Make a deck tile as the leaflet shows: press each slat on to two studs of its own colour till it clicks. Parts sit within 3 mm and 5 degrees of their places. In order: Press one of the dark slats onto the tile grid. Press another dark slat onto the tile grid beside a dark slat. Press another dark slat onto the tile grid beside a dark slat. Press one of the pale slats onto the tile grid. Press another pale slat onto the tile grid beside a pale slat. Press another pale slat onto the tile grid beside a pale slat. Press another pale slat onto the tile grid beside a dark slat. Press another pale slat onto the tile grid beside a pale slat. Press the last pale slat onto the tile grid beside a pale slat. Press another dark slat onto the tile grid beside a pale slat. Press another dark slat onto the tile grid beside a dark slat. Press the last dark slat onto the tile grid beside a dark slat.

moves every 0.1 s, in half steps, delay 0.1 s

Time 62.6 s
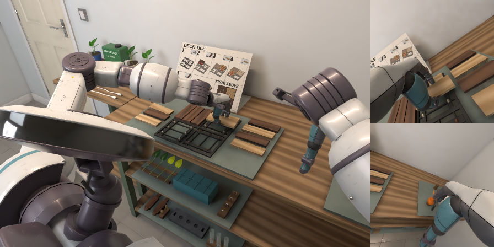C535 R580613378501600500586499551119t521486652i530630654m506630655e592606264 L531663500511598515443519420040t520473653i529413654m506413654e396592480

L495520525
L499512509
L498508501
L500504500
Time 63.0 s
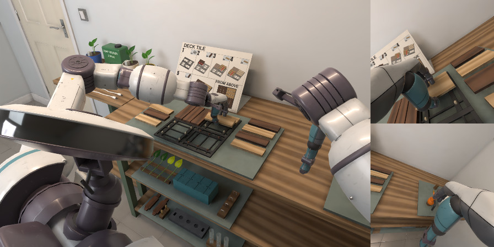C535 R580613378501600500586499551119t521486652i530630654m506630655e592605264 L530667507512598517444521420040t520473653i529413654m506413654e395594481

L500502500
hold
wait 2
L500504500501502502500
L501508502501504504500
